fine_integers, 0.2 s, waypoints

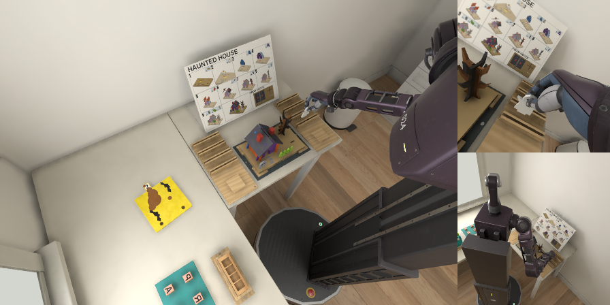R 237 -425 113, 24 5 -97, 74 -65 15, 0, tips 12 35 104, 20 46 105, 5 46 105, -9 35 47, -18 35 43. Base. Camera 362 359 921, 14 -49 -86, -95 -32 3
23679,-42503,11340,27784,12836,3654,0,1194,3502,10411,2002,4594,10534,512,4639,10511,-884,3539,4676,-1842,3512,4262,0,0,0

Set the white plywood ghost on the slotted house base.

25312,-32355,11267,27684,12819,3583,0,1866,7158,8040,1576,2626,9533,370,2740,9316,-808,3469,4731,-1805,3513,4252,5,17,0
